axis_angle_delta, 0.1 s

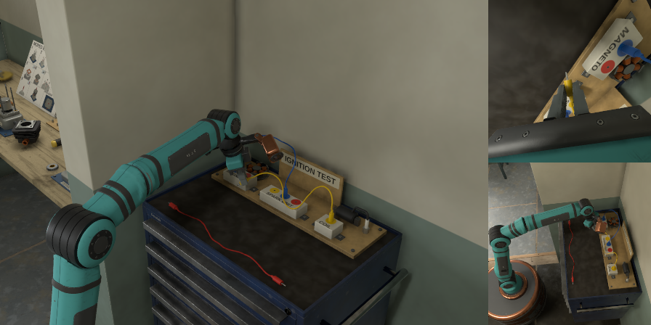R 825 109 92, 31 -9 -95, 70 69 17, 13. Camera -224 -867 991, 63 59 -50, 69 -73 1

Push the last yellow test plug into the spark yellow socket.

position: 1.4 -2.1 1.4; rotation: -0.61 -0.64 0.46 12.3; gripper: 0.0
